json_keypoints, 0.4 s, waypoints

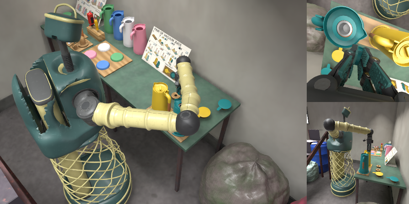R 651 -181 317, 1 1 -100, -29 96 1, 11. Base. Camera -87 -1253 1665, 30 59 -75, 89 -46 -1
{"arm": {"points": [649.7, -182.5, 436.9, 655.2, -195.7, 316.7, 646.3, -165.9, 317.1]}, "base": [0.0, 0.0, 0.000]}

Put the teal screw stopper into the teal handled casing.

{"arm": {"points": [627.3, -240.4, 433.9, 632.7, -248.3, 313.9, 622.4, -230.7, 314.0]}}
